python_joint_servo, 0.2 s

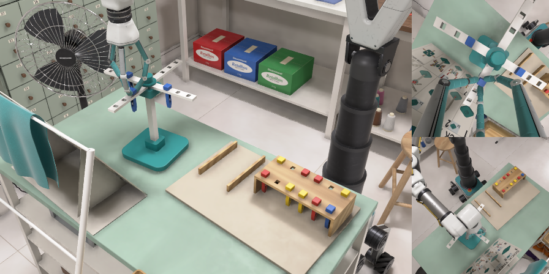R joints 101 38 -109 49 -75 87 83, 688 -330 270, 0 0 -100, -27 96 0, 14, tips 0 -11 199, 13 8 200, -13 7 200. Torso joints 516. Base. Camera 1234 598 907, -52 -60 -61, -74 67 -2
arm.servo_j([1.770, 0.664, -1.910, 0.858, -1.318, 1.511, 1.455])
arm.gripper.move(0.014)
arm.move_thumb(0.000, -0.011, 0.199)
arm.move_index(0.013, 0.008, 0.200)
arm.move_middle(-0.013, 0.007, 0.200)
torso.move(0.516)
base.move(0.000, 0.000, 0.000)

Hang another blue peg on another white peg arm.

arm.servo_j([1.764, 0.665, -1.910, 0.860, -1.318, 1.502, 1.456])
arm.gripper.move(0.000)
arm.move_thumb(0.000, -0.003, 0.197)
arm.move_index(-0.007, 0.002, 0.193)
arm.move_middle(0.007, 0.001, 0.193)
